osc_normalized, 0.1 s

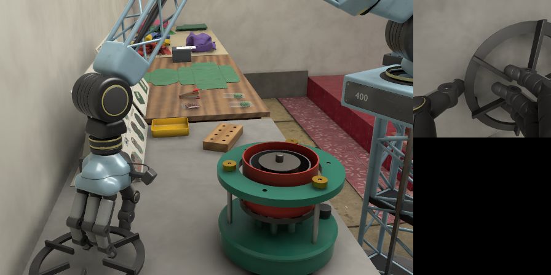R 795 -125 54, 7 6 -100, 82 56 10, 41, tips 0 -39 175, 30 43 178, 0 26 175, -30 42 178. Base. Camera 966 553 540, -46 -79 -39, -86 51 -3

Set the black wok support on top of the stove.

[0.000, 0.000, 0.000, 0.000, 0.000, 0.000, 0.70, 0.000, 0.000, 0.000, 0.000, 0.001, -0.006, 0.000, 0.000, 0.000, 0.000, 0.000, 0.000, 0.000, 0.000, 0.000]
